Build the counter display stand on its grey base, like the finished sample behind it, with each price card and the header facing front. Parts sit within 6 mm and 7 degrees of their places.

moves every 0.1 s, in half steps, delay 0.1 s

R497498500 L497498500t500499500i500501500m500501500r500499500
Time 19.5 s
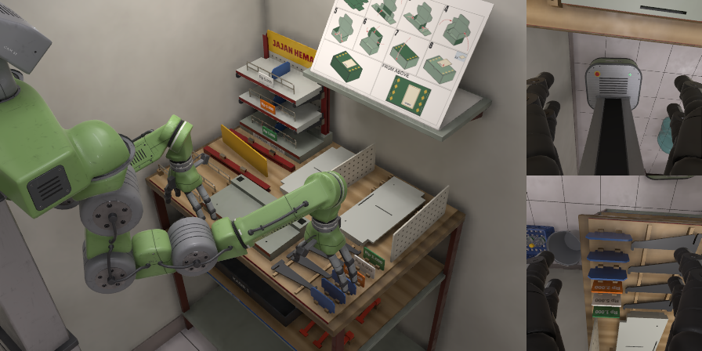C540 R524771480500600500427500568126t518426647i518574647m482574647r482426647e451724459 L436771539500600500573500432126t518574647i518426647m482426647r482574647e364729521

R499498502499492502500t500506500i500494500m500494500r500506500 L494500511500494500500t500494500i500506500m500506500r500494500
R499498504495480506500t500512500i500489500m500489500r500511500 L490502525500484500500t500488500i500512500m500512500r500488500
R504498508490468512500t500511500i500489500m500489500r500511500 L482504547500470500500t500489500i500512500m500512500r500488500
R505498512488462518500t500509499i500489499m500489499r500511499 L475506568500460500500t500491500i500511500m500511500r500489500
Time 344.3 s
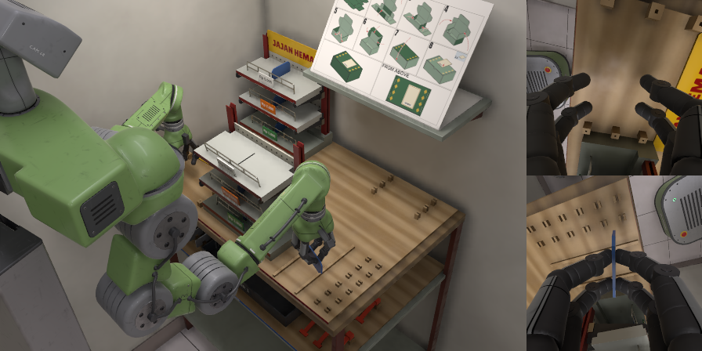C540 R515759494502599512406506467000t519494646i518506647m482506646r482493646e462721433 L422784603499600500559500581071t518544647i518457647m482457647r482543647e392712533

R468410574510536504500
R468410574506536506500 L499498496
R468410574504536504500
R466412577503542506500
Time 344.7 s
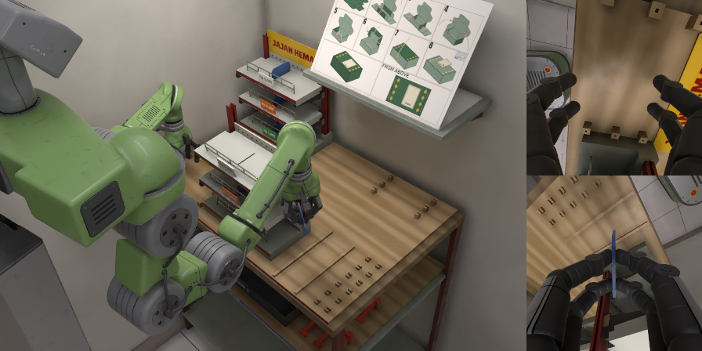C540 R510743508503599515401505489000t519494646i518506647m482506646r482493646e466713442 L422784603499600500559500581084t518550647i518450647m482450647r482549647e392712532

R461420581501546507500
R455430587500552506500
R450442592500554506500
R444458595498554507500
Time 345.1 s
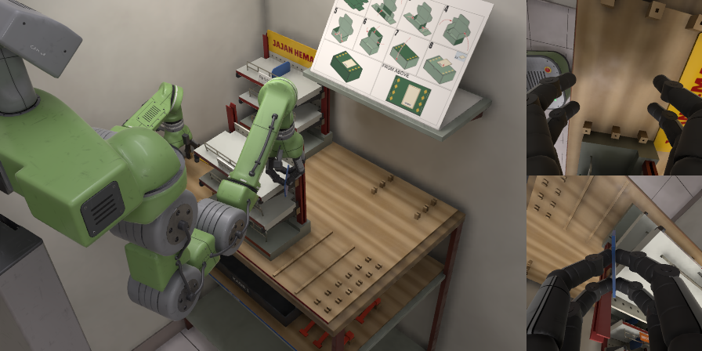C540 R501728526504599513403501525000t519494646i518506647m482506646r482493646e467703457 L422784603499600500559500581084t518550647i518450647m482450647r482550647e392712532

R437470596498552507500
R430480594498550504500
R424488589496546504500
R426498576491538503500
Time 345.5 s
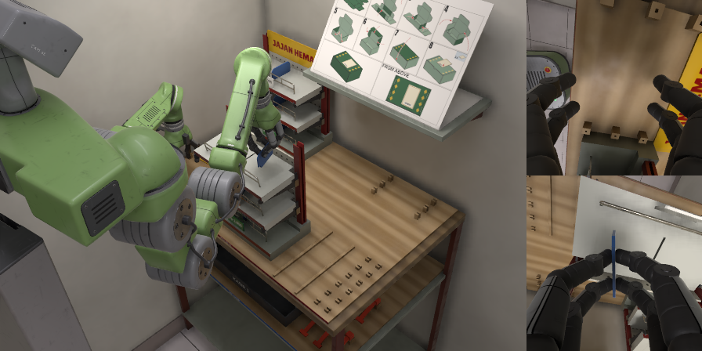C540 R485724549505600507421499561000t519494646i518506647m482506646r482493646e464696475 L421784603499600500559500581084t518550647i518450647m482450647r482550647e392712532

R433510558489532503500
R454530533493524501500
R476542512497518500500
R493532498
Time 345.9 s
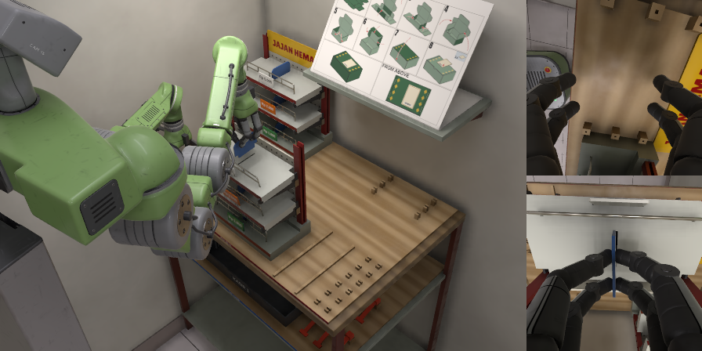C540 R476729556505600501431503572000t519494646i518506647m482506646r482493646e460695484 L421785604499600500559500581084t518550647i518450647m482450647r482550647e392712532

hold
R503500494503500500500
hold
hold
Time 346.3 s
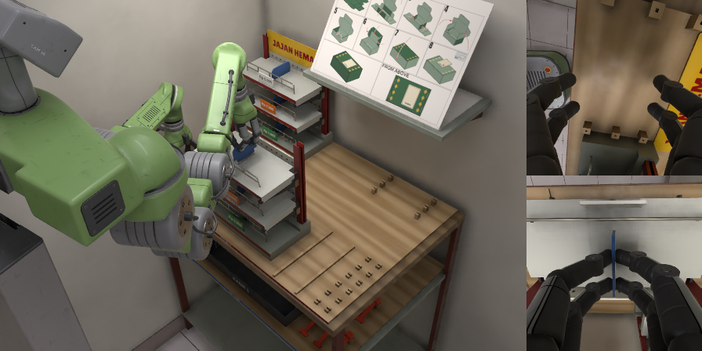C540 R477730555505600502432502573000t519494646i518506647m482506646r482493646e460697484 L421784603499600500559500581084t518550647i518450647m482450647r482550647e392712532

hold
hold
R502498493
R503498492
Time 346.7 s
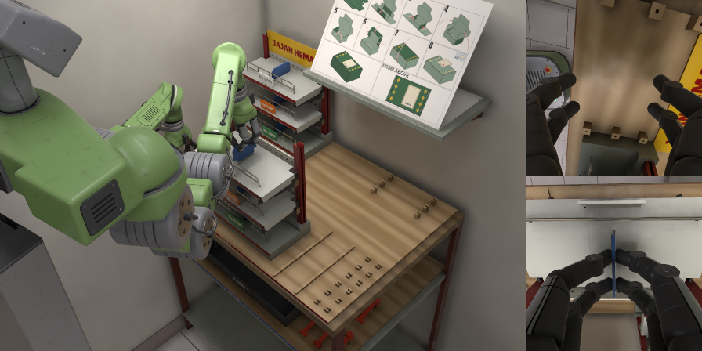C540 R477731556505600502432502573000t519494646i518506647m482506646r482493646e460697484 L421784603499600500559500581084t518550647i518450647m482450647r482550647e392712532

hold
hold
L502498496
hold
R500500497
